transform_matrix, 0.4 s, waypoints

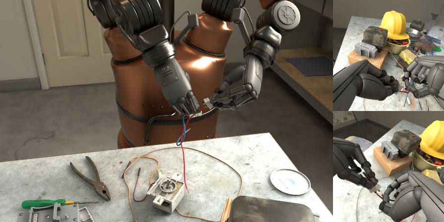R 516 -36 168, -21 49 -84, 97 -2 -25, 0, tips 15 33 91, 16 44 92, 5 37 56, -8 35 50. L 521 3 185, -8 -82 -57, -97 -8 25, 0, tips 13 -34 104, 20 -43 106, 5 -43 105, -8 -36 48. Camera 1094 -199 519, -85 15 -51, 18 98 0
right matrix: 0.145 0.967 -0.208 0.516 0.870 -0.024 0.493 -0.036 0.472 -0.253 -0.845 0.168; gripper: 0.000; thumb: 0.015 0.033 0.091; index: 0.016 0.044 0.092; middle: 0.005 0.037 0.056; ring: -0.008 0.035 0.050
left matrix: 0.247 -0.966 -0.078 0.521 -0.568 -0.079 -0.819 0.003 0.785 0.247 -0.568 0.185; gripper: 0.000; thumb: 0.013 -0.034 0.104; index: 0.020 -0.043 0.106; middle: 0.005 -0.043 0.105; ring: -0.008 -0.036 0.048

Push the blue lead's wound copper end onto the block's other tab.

right thumb: 0.015 0.036 0.089; index: 0.016 0.040 0.090
left matrix: 0.247 -0.966 -0.078 0.519 -0.568 -0.079 -0.820 -0.001 0.786 0.246 -0.568 0.183; thumb: 0.014 -0.042 0.102; index: 0.020 -0.041 0.104; middle: 0.005 -0.039 0.103
